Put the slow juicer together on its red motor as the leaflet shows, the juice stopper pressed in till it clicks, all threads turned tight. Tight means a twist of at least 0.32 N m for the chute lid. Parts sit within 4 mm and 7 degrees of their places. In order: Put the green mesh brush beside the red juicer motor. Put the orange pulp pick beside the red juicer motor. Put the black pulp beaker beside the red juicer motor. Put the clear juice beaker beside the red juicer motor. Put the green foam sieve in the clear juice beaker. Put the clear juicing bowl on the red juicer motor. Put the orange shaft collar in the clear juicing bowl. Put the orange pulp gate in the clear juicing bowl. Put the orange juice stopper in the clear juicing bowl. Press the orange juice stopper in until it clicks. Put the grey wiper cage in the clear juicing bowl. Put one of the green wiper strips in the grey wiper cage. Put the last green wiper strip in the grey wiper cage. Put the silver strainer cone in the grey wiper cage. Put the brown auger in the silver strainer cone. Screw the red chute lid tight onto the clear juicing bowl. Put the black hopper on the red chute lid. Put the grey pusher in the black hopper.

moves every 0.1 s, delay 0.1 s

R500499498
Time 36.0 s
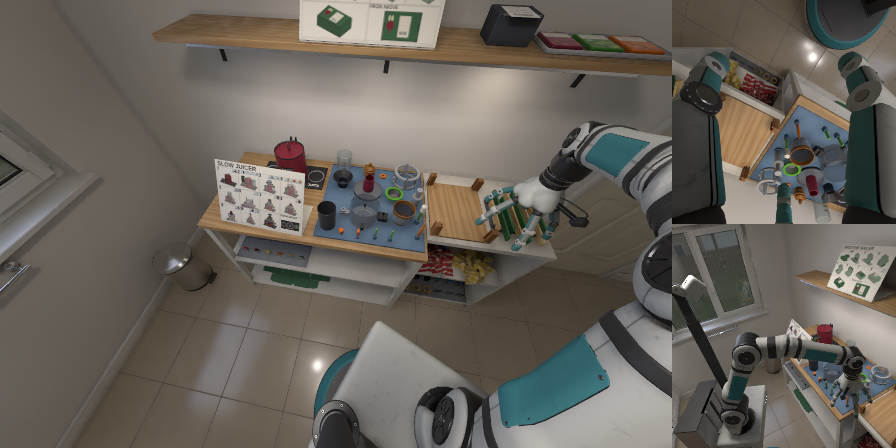C555 R622632346500600500418500557158t500410647i585472647m553573647r447573647l415472647e571539263 E534555

R506501492499502499500
R516505483498505496500
R525508474498507494500
R531509468497509493500
R534511465497510492500
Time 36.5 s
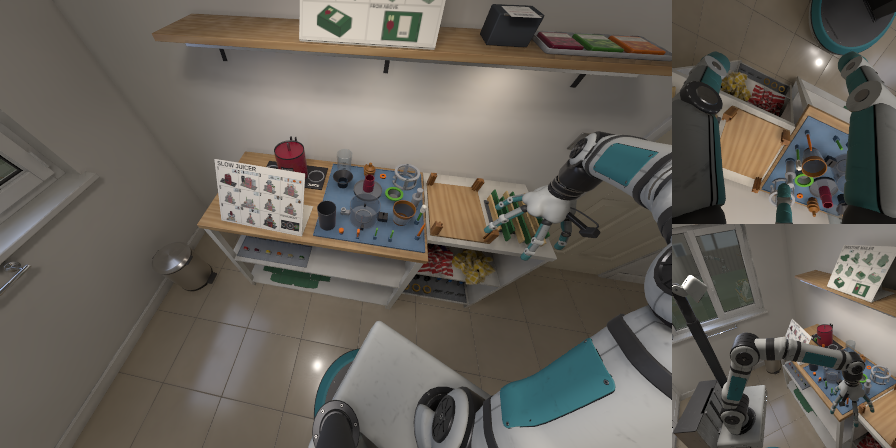C555 R630634338506600497423507563158t500410647i585472647m553573647r447573647l415472647e572538261 E534555

R534512465497510492500
R533511465497510491500
R533511465497510491500
R533511465497510491500
R534511465498510491500
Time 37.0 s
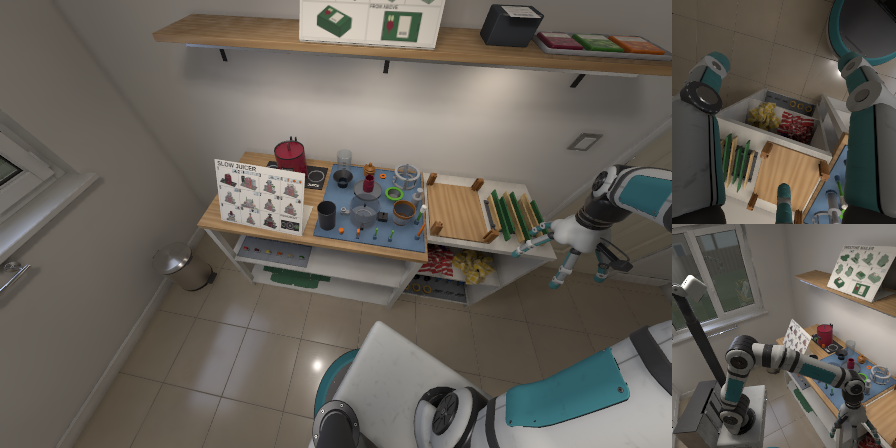C555 R649641319520597489438521576158t500410647i585472647m553573647r447573647l415472647e574538257 E534555

R534511465498510490500
R533511465498510490500
R533512466499509490500
R533512466499509490500
R530510468499508490500
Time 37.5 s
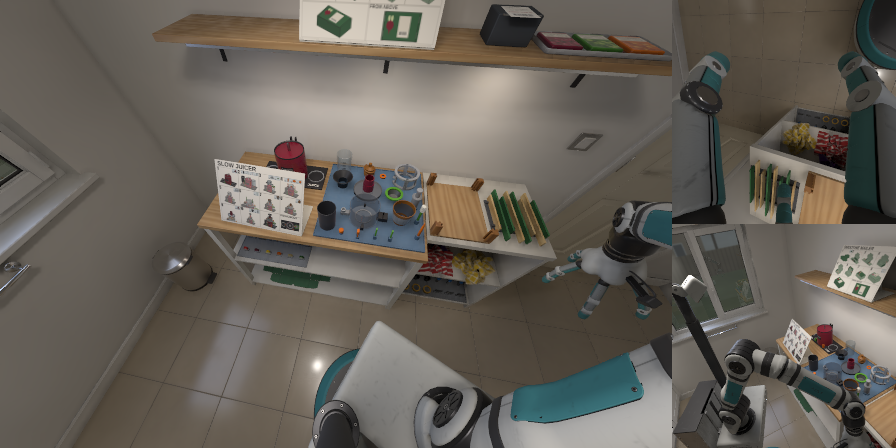C555 R668648301534592481458533585158t500410647i585472647m553573647r447573647l415472647e579539255 E534555

R526508472499507491500
R517505481500505494500
R507502492
hold
hold
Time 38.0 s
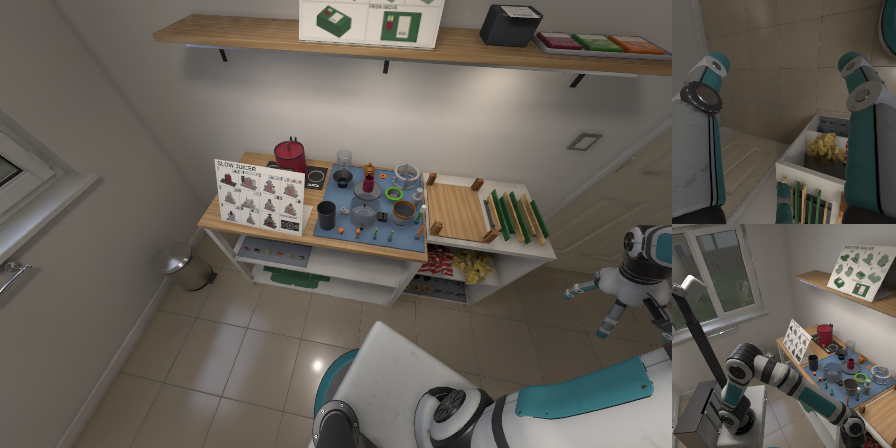C555 R678651291541588477470537588158t500410647i585472647m553573647r447573647l415472647e583540254 E534555

R499499499
hold
R499498498
hold
R499499498
hold
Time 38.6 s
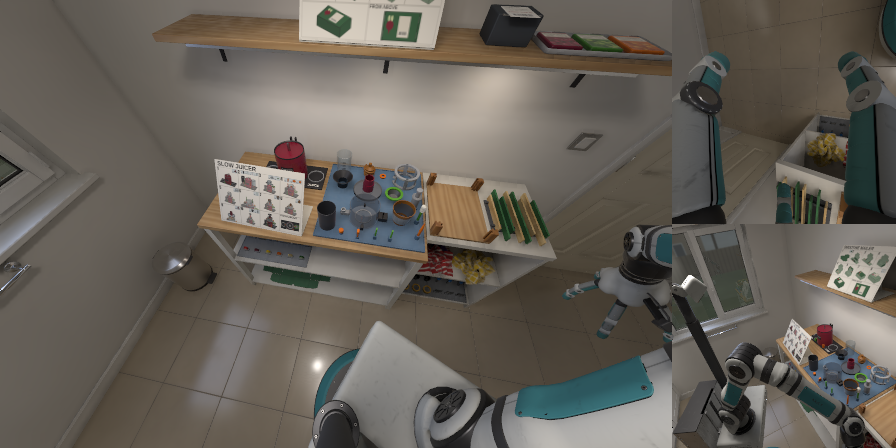C555 R677651291541588477469537588158t500410647i585472647m553573647r447573647l415472647e583540254 E534555

hold
hold
B501502501
B502507503
B505514506
B507522510
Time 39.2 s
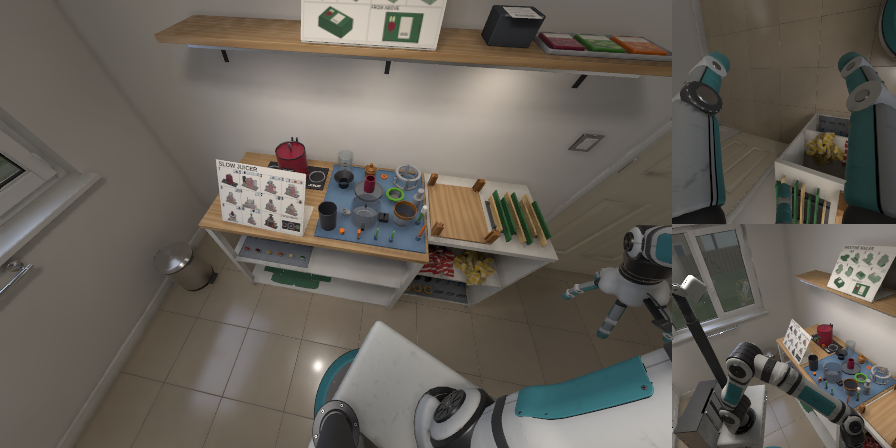C555 R677651291541588477469537588158t500410647i585472647m553573647r447573647l415472647e583540254 E534555

B509529513
B511536516
B513542518
B515547521
B516552523
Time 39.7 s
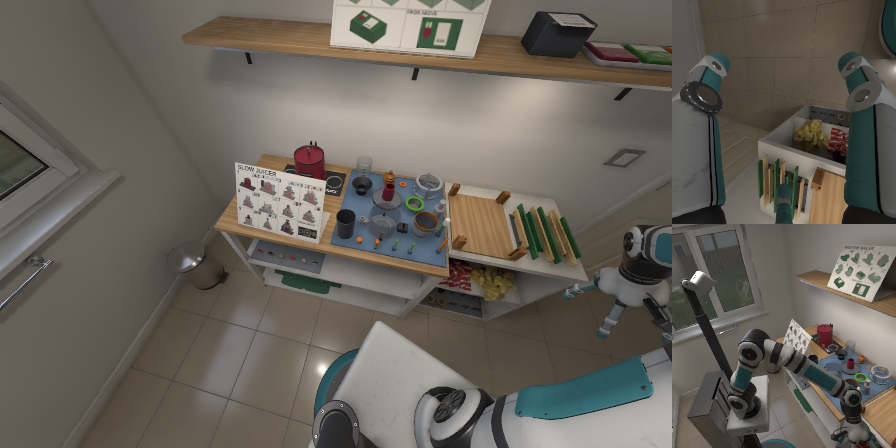C555 R677651291541588477469537588158t500410647i585472647m553573647r447573647l415472647e584540252 E534555

B518557525
B519561527
B519564528
B519566529
B520567530
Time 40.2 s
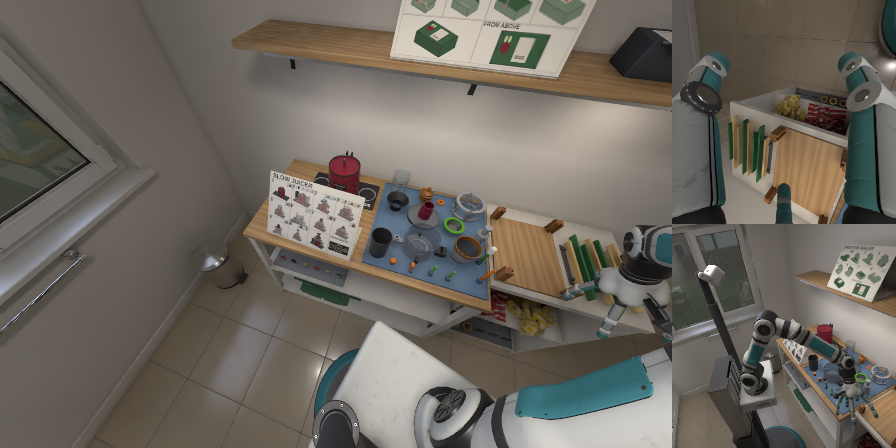C555 R677651291541588477469537588158t500410647i585472647m553573647r447573647l415472647e585540251 E534555

B521568531
B521569531
B520568530
B520566529
B519563528
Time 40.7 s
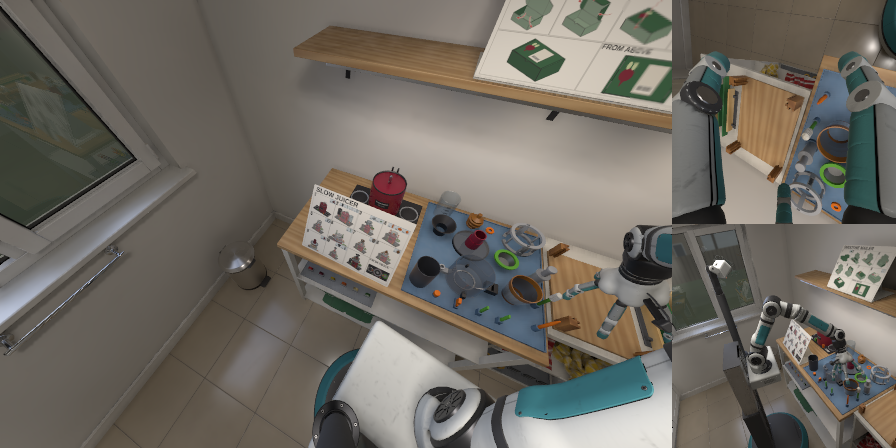C555 R677651291541588477469537588158t500410647i585472647m553573647r447573647l415472647e585540250 E534555

B518560527
B517556525
B516552523
B515547521
B513542519
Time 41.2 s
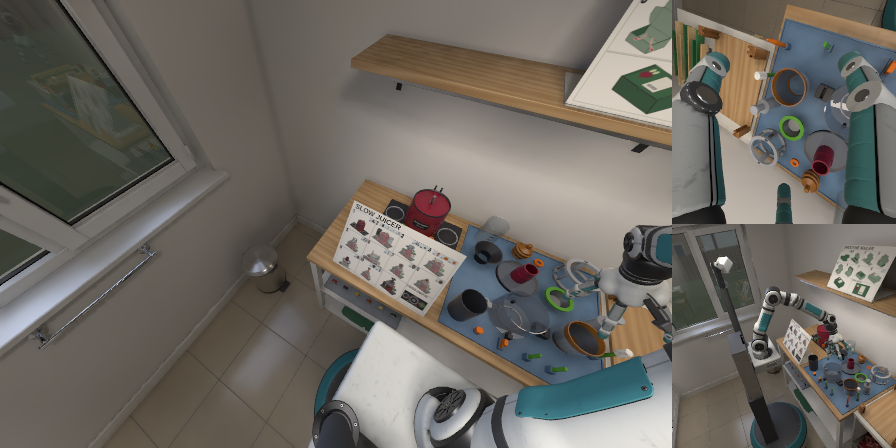C555 R677651290541588477470537588158t500410647i585472647m553573647r447573647l415472647e585540251 E534555

B511535516
B509528512
B507522509
B505515507
B503507504
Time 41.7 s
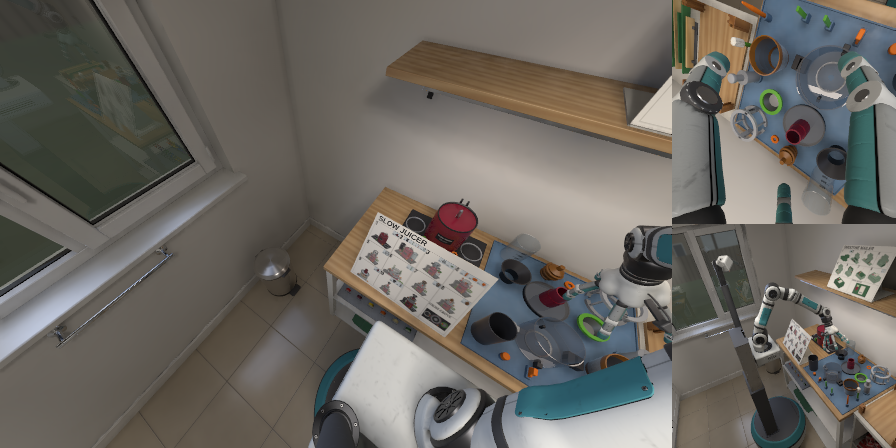C555 R678651290541588477470537588158t500410647i585472647m553573647r447573647l415472647e584540253 E534555

hold
hold
hold
hold
hold
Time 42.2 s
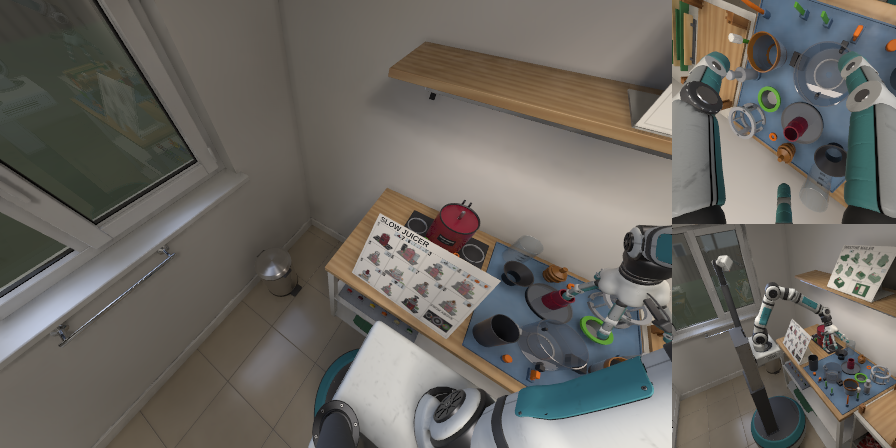C555 R677651291541588477469537588158t500410647i585472647m553573647r447573647l415472647e582540254 E534555

E491500
E467498
E434497
E401495
E376494
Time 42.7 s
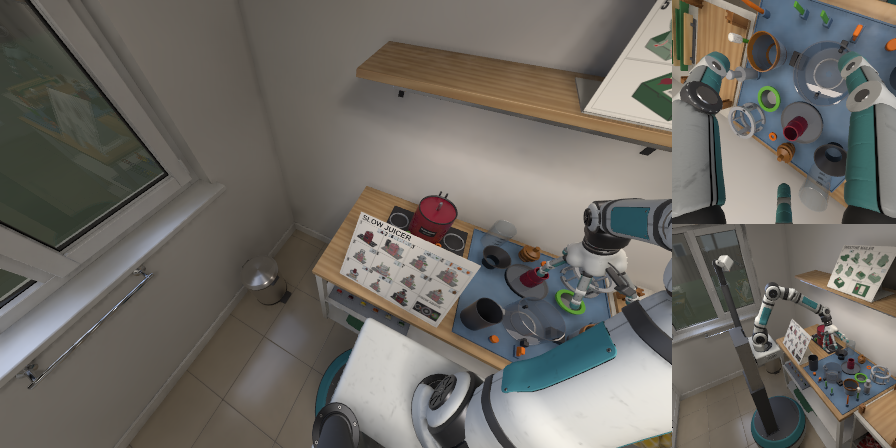C554 R665651320545588484455537581158t500410647i585472647m553573647r447573647l415472647e578540268 E525554

E365493
E369494
E387495
E418496
hold
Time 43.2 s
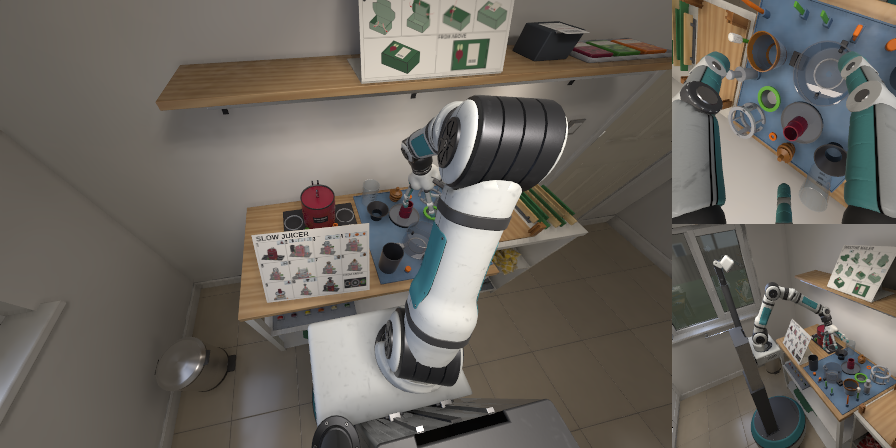C552 R575651406545588515414537536158t500410647i585472647m553573647r447573647l415472647e539540311 E486552

hold
hold
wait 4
Ri501500500l499500500
Ri507498497l493498497
Ri514496493l486496493
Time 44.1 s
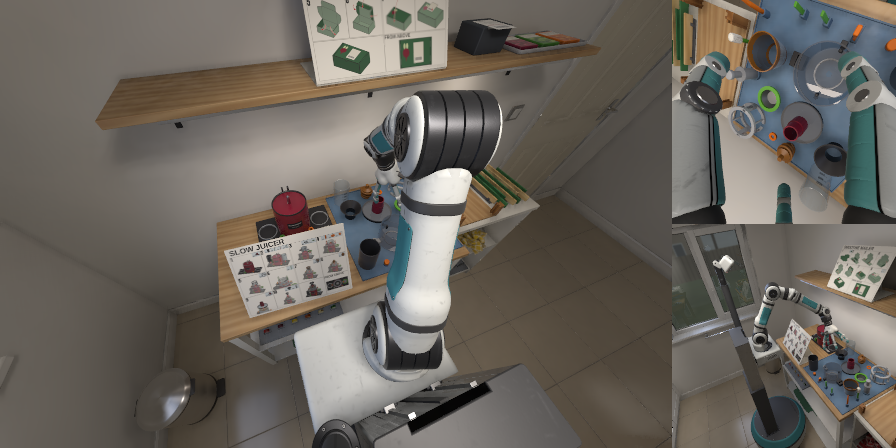C552 R555651413543588520411537526158t500410647i586472647m553573647r447573647l414472647e530540315 E480552

Ri523493485l477493485
Ri519494487l481494487
hold
Ri507497494l493497494
hold
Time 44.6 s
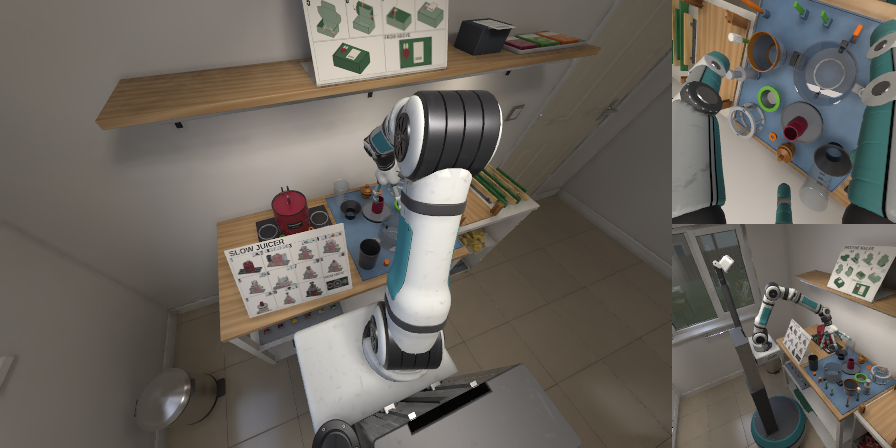C552 R555651413543588520411537526158t500410647i609465633m553573647r447573647l391465633e530540315 E480552

hold
R514507501503502499500t500503500m498498500r502498500
R527516503506505497500t500506500m496495500r504495500
R538523504509507496500t500509500m495493500r505493500
R543526505510508495500t500510500m494492500r506492500
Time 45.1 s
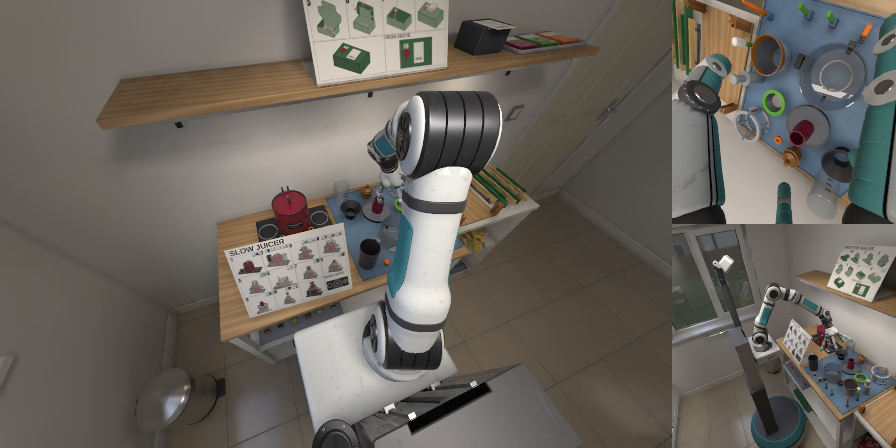C552 R561655414545586522413538531158t500413647i612463630m551570647r449570647l388463630e531541317 E480552

R545527505511508495500t500510500m494491500r506491500
R545527505512508496500t500507500m494491500r506491500
R546527504513507497500t500505500m494491500r506491500
R546527504513506498500t500505500m494491500r506491500
R546526504514505501500t500506500m494491500r507491500
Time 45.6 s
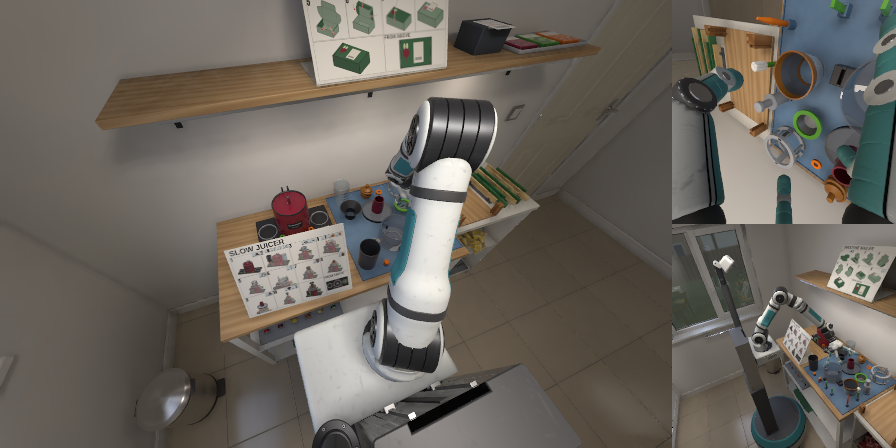C552 R585669418555577532421535551127t500427647i612463630m542557647r458557647l388463630e539548327 E480552

R545524503514504503500t500507500m493491500r507491500
R543522502513503505500t500508500m493491500r507491500
R540519502512502507500t500508500m493491500r507491500
R537517503511501508500t500508500m493491500r507491500
R533516502509501508500t500508500m493490500r507490500
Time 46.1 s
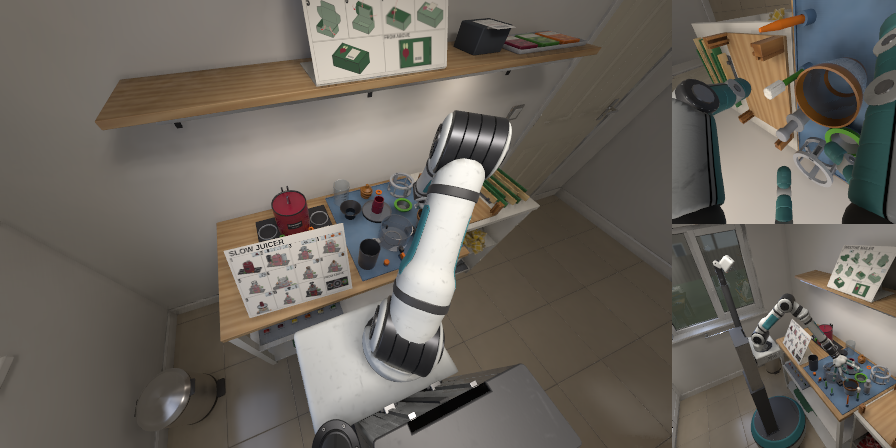C552 R608683420553572545424516563099t500437647i612463630m532544647r468544647l388463630e553557334 E480552

R527514503507501507500t500508500m493490500r507490500
R520512504505500506500t500509500m493490500r507490500
R511506503t500510500m493490500r507490500
Rt500511500m493490500r507490500
R499498499t500512500m493491500
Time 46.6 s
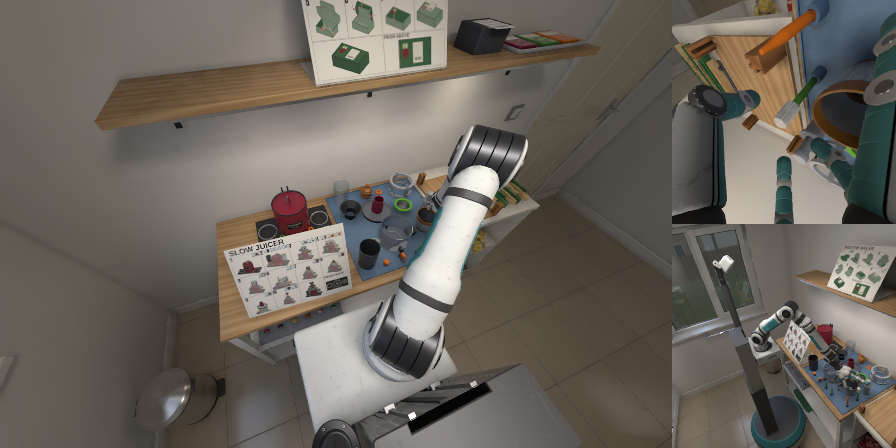C552 R621690423545572553424500564067t500450647i612463630m522530647r478530647l388463630e563564336 E480552

Rt500512499m496495499r504495499
Rt500511499m497496499r503496499
Rt500511500
Rt500503499m498497499r502497499
R498498499t500512494i497501503m492489494r508489494l503501503
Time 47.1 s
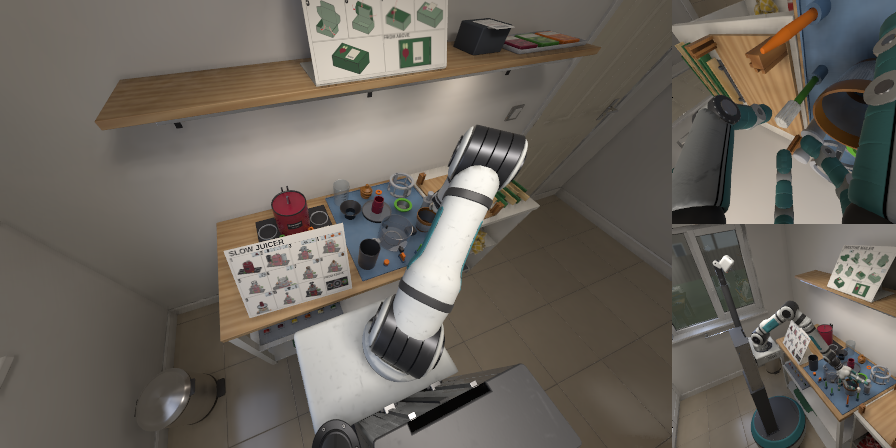C552 R621690423545572553423500564041t500468646i612463630m516522646r484522646l388463630e563564336 E480552

Rt500501500i501500500m500500501r500500501l499500500
Rt500501502
R500499498t500498503m504505503r496505503
Rt500504499m499498499r502498499
R503503501t500502500m501501500r499501500
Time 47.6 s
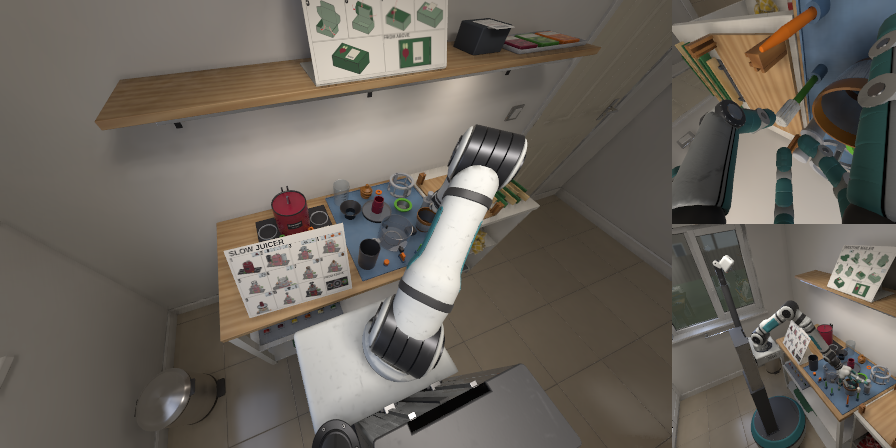C552 R621690423545572553423500564035t500472646i612464630m514520647r485520647l388464630e563563336 E480552

R508511506
R510516510t500499501
R510515510501501500500
R507509507
R503503502
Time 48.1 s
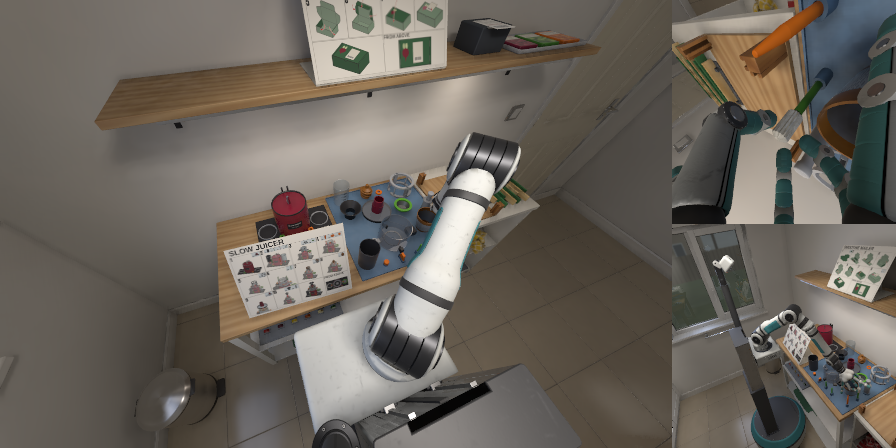C552 R625696427545572553424500565035t500474646i612464630m515521646r485521646l388464630e566570339 E480552

hold
hold
hold
Rt500503500m498497500r502497500
Rt500507500m497496500r504495500
Rt500505500r503496500
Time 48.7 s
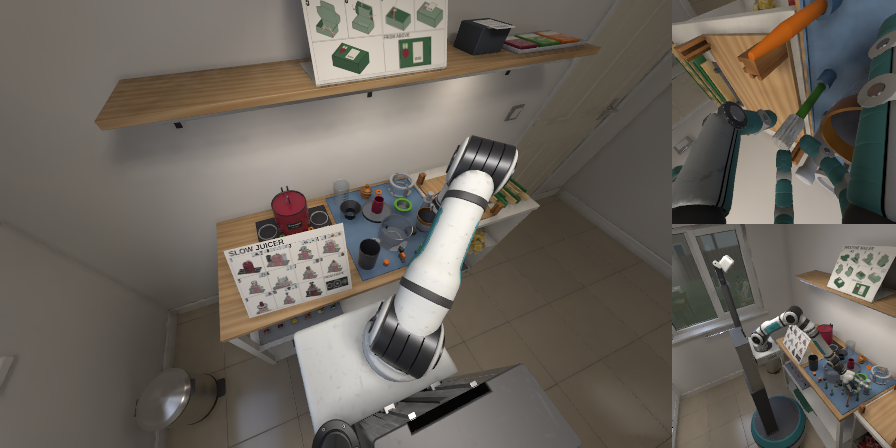C552 R626697428545572553424500565035t500475646i612464630m515520647r485521647l388464630e566571340 E480552

Rt500505500m497496500r503496500
Rt500505500m497496500r503496500
Rt500501500m500499500r500499500
Rt500509496i499500500m495493496r505493496l501500500
Rt500518489i497501503m490486490r510486490l503501503
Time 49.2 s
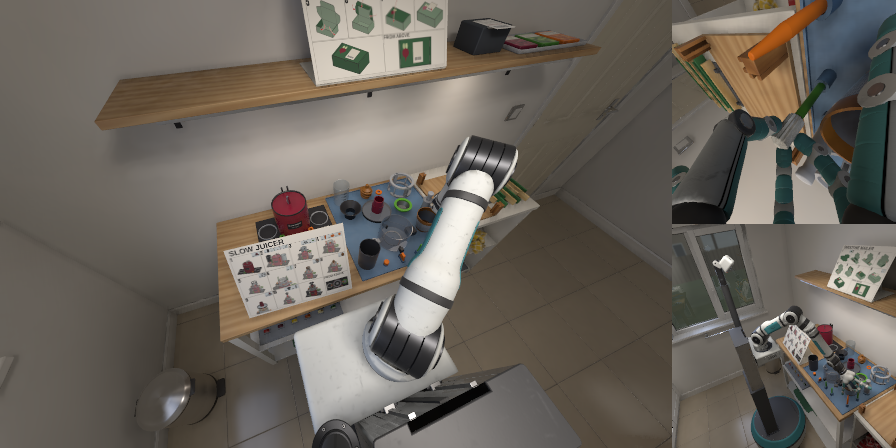C552 R626697428545572553424500565021t500482647i612464630m511515647r489515647l388464630e566571340 E480552

R499493499t500524484i494502505m486482486r514481486l506502505
R499483499t500523484i494502505l506502505
R499476498500499499500i494502505m488482487l506502505
R499474498i494502505m488481486r512482486l506502505
R498474497498499496500t500523484m487481486r513481486
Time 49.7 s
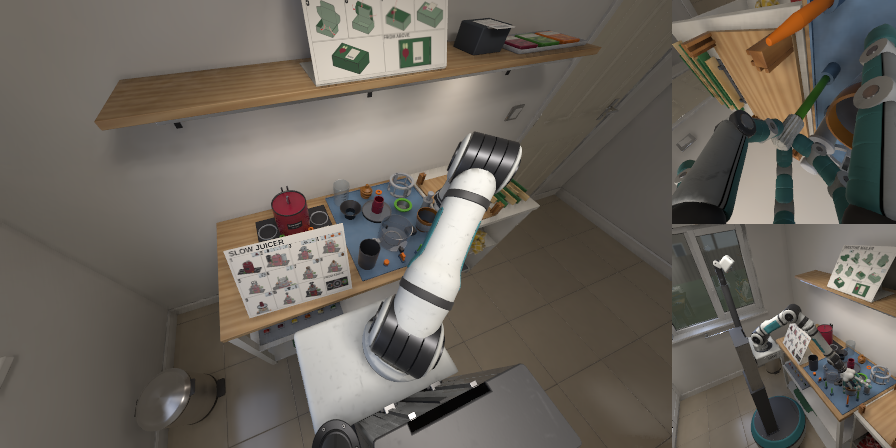C552 R625692428545572553424500564016t500485645i604466637m509514645r491513645l396466637e565568338 E480552

R494473495495497491500
R488472493492495488500
R481471490490494486500
R473470489489494486500
R463470489489494487500
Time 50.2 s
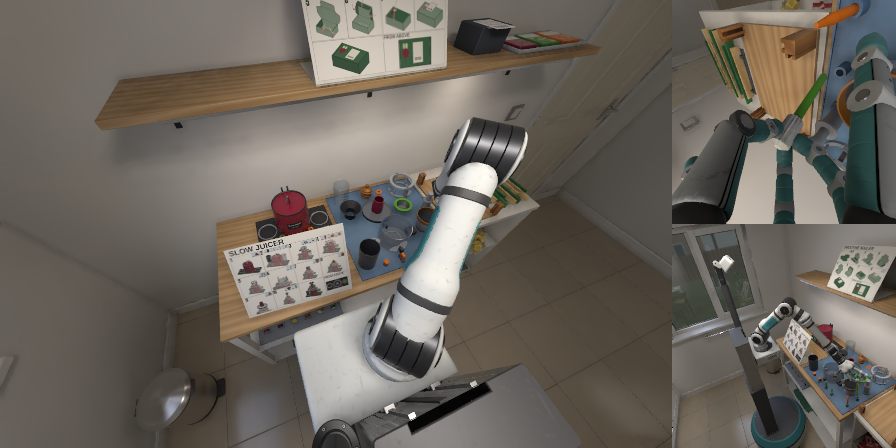C552 R621677425553569549421520558015t500485645i600467640m509513645r491513645l400467640e557558333 E480552

R455473490490494490500
R450478491491495494500
R447482492492496496500t500522485m488481486r511481486
R446484493493497498500
R446486494494498499500
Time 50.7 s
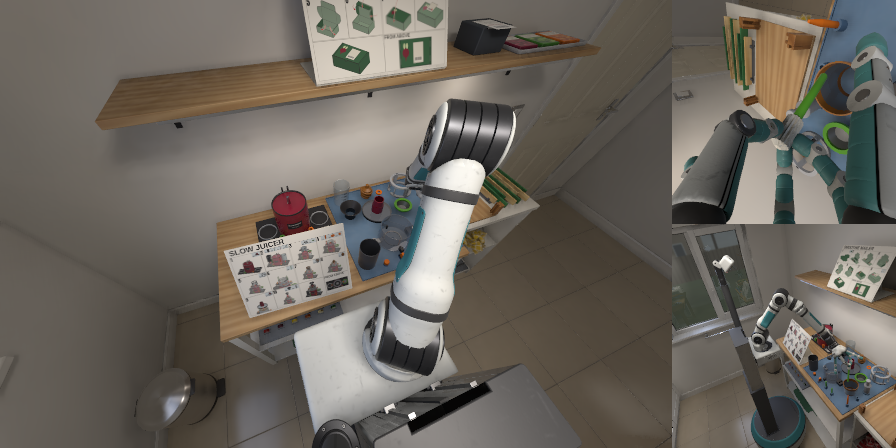C552 R597664420560568543421542545015t500485645i600467640m509513645r491513645l400467640e542547325 E480552

R447488494494498500500
R446489494494498501500
R446489495495498501500
R446491495496498501500
R446491495496498502500
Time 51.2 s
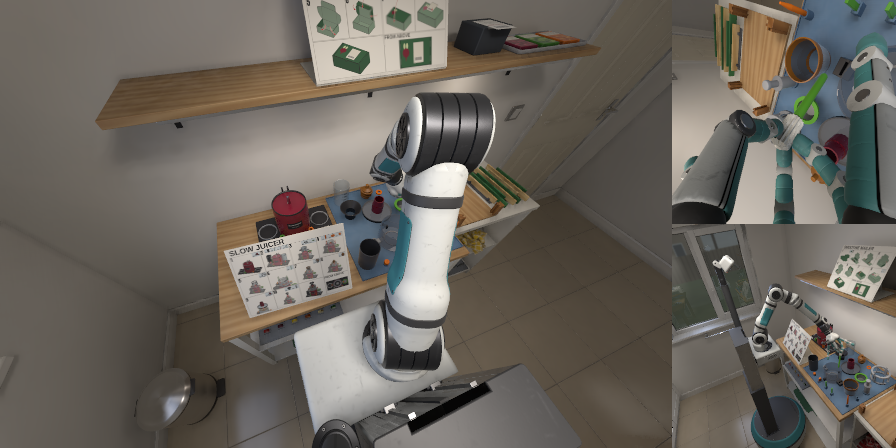C552 R567658417559572537419547536015t500485645i600467640m509513645r491513645l400467640e530543319 E480552

R446492495496498503500
R446493495496498503500
R446494495497498503500
R446494495497498503500
R446495495497499503500
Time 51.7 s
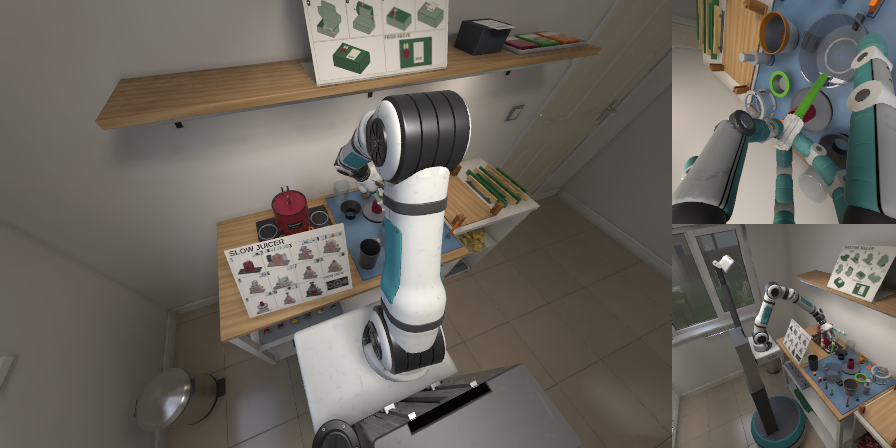C552 R537654415554577534416546530015t500485645i600467640m509513645r491513645l400467640e521541316 E480552

R446496495498499503500
R446497494498498503500
R446498494498498504500
R447499494498499504500m489480486
R447500494498499504500
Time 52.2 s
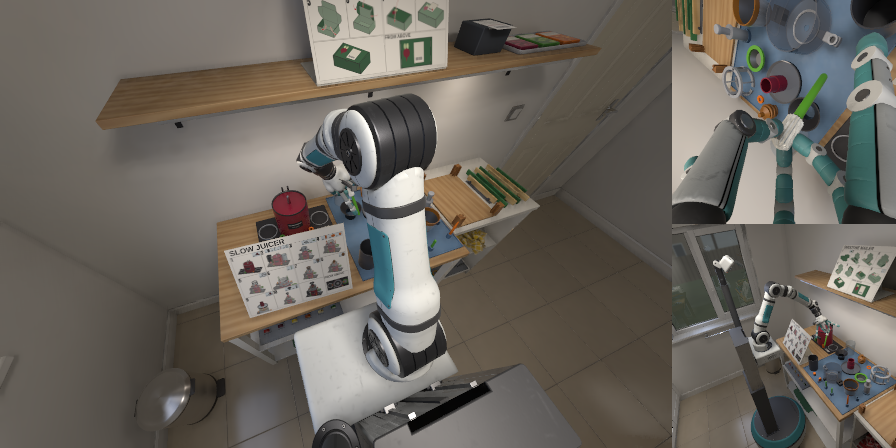C552 R507652412549581532413543526015t500485645i600467640m509513645r491513645l400467640e512543316 E480552

R447501494499499504500
R447502493500499504500
R447504493500499505500
R448505493500498505500
R448507493501499505500
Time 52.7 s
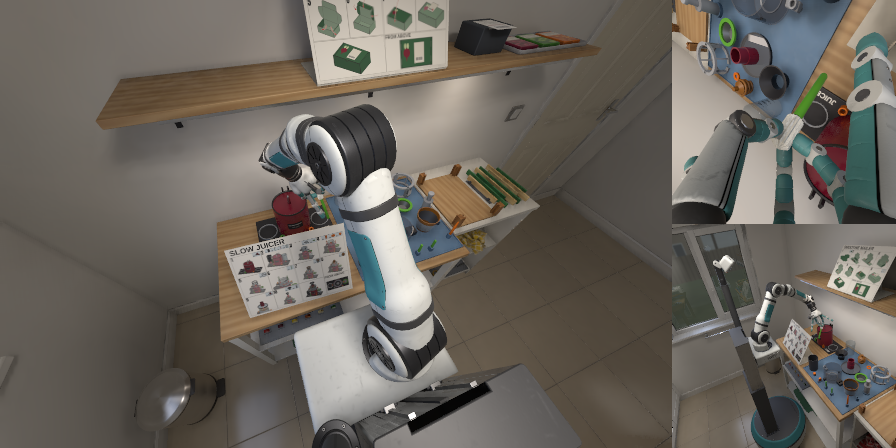C552 R477654408543584532410537524015t500485645i600467640m509513645r491513645l400467640e501548318 E480552

R448509494502499505500
R449512495503499505500r510481487
R449514495504499505500
R451519495506499506500
R454524495509499507500
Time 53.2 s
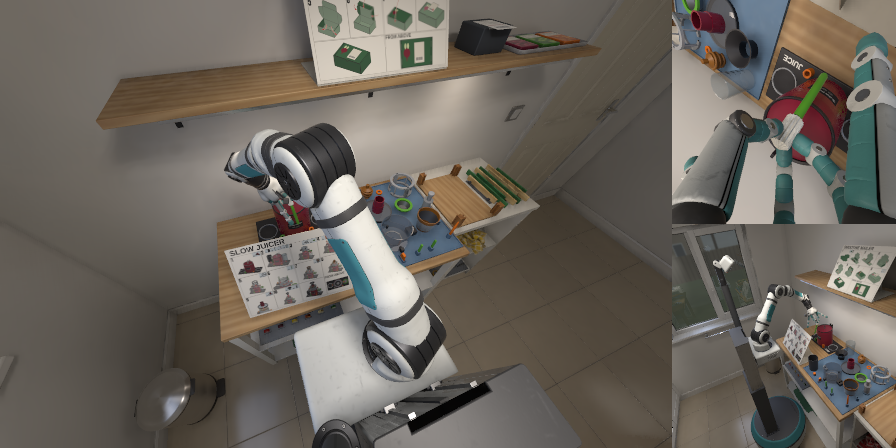C552 R448660406536586536407529524015t500485645i600467640m509513645r491513645l400467640e488556320 E480552

R465530494513499508500
R480534492516500508500
R494532491516500508500
R503527491513500506500
R507523492511500505500
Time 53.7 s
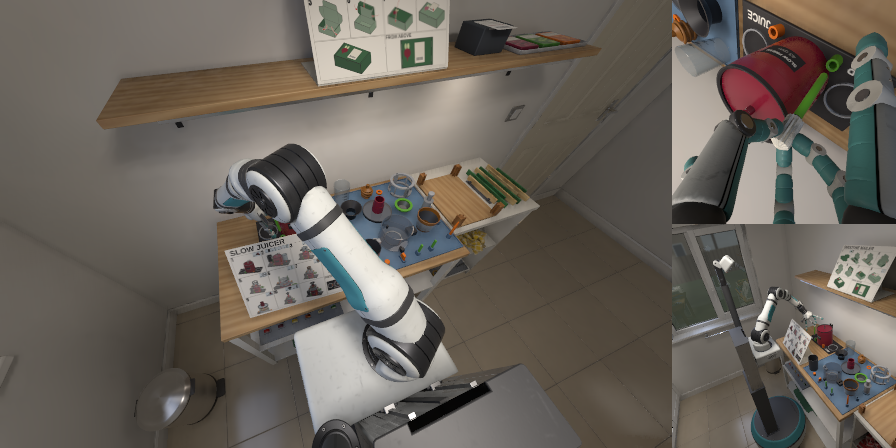C552 R431676403525579556404510528015t500485645i600467640m509513645r491513645l400467640e478563318 E480552

R508522493509500504500
R507516495506500503500
R504506498
R502500499
hold
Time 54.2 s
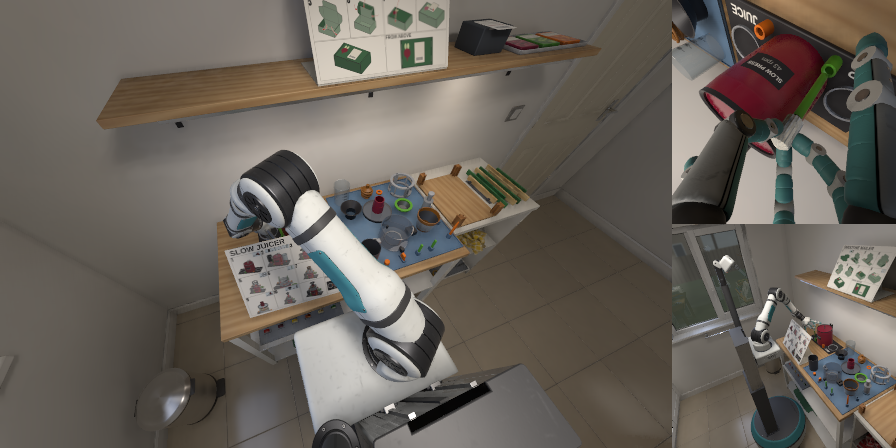C552 R433686401520572566404501529015t500485645i600467640m509513645r491513645l400467640e476565318 E480552

hold
hold
Rt500521486m490480486
R503498501
R504498501
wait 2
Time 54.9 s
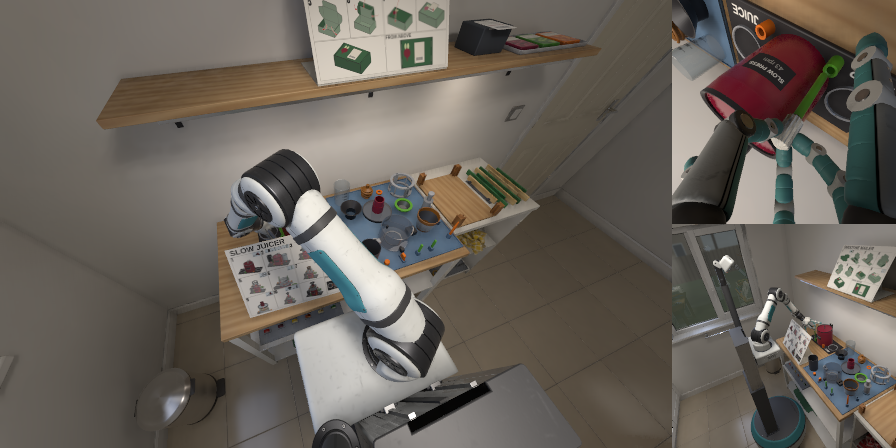C552 R434686401520572566404501529015t500485645i600467640m510513645r491513645l400467640e476565318 E480552

hold
R502501501499500501500
R502502503498500503500
R502502504497500503500
R502502502497500502500r509480487
R502503501
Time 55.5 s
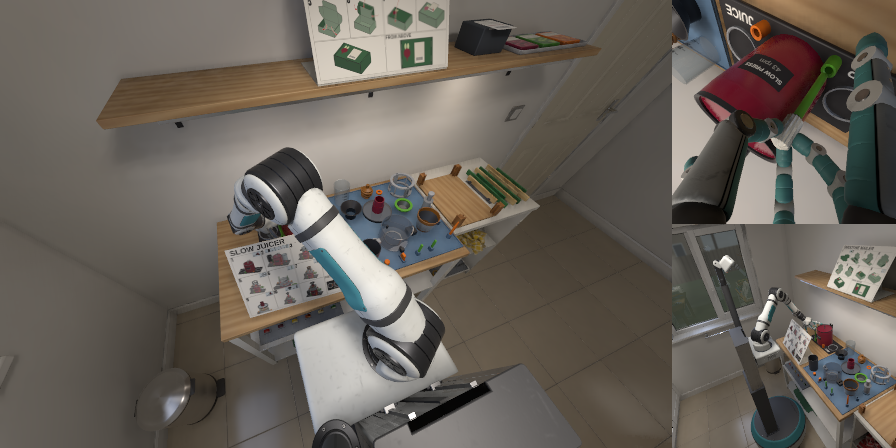C552 R434687402518575564404499529015t500485645i600467640m510513645r491513645l400467640e477565319 E480552

R502505500
R501506499
R501507499
R502510499
R502513500
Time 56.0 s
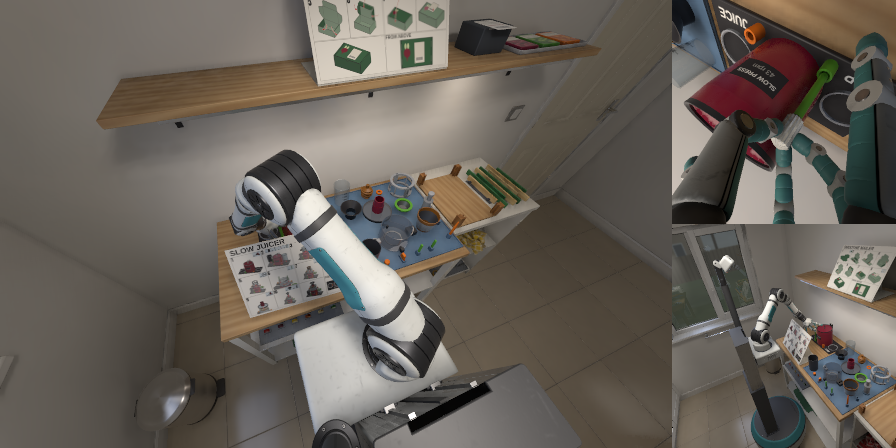C552 R434691403518575563404499529015t500485645i600467640m509513645r491513645l400467640e476566321 E480552

R501512500
R501509499
hold
R502500499
hold
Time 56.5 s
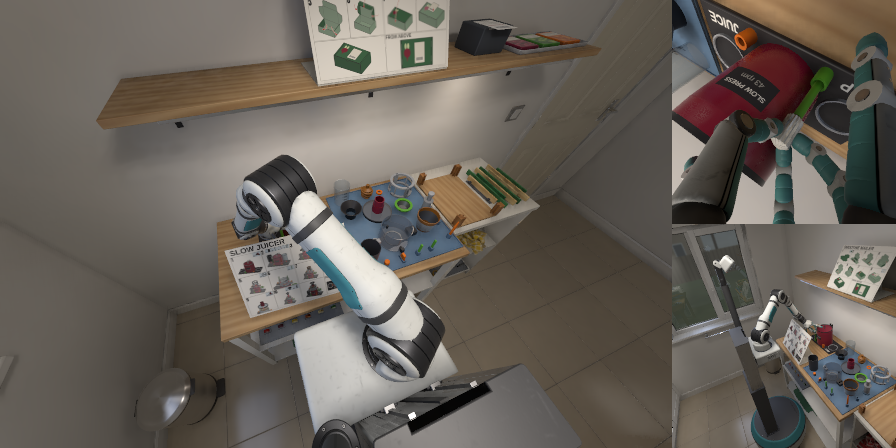C552 R434696402518575563404499529015t500485645i600467640m509513645r491513645l400467640e474570322 E480552

hold
Rt500516490m493485490r507486491
Rt500506497m498494497r502495497
Rt500499500m500501500r499500500
Rm500501500r500501500
Rm500501500r500501500
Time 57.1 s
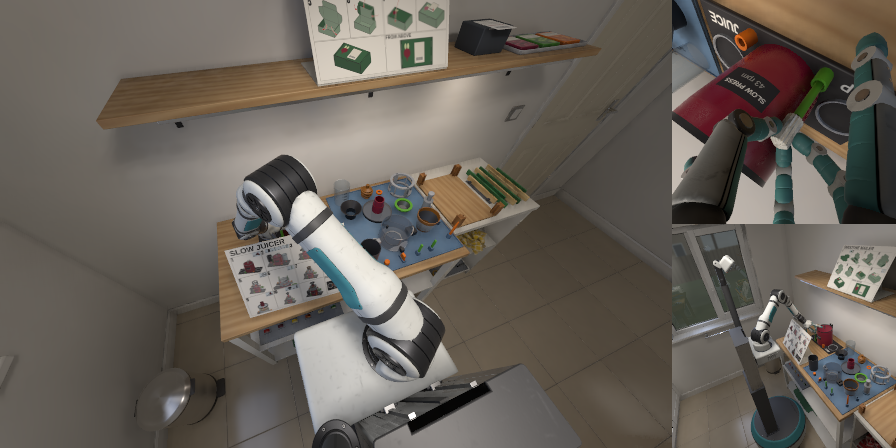C552 R434696402518575563404499529018t500483646i600467640m510514646r490514646l400467640e474570322 E480552

Rt500500499r500500499
Rt500499499m501501499r499501499
hold
R501497500
R501489500
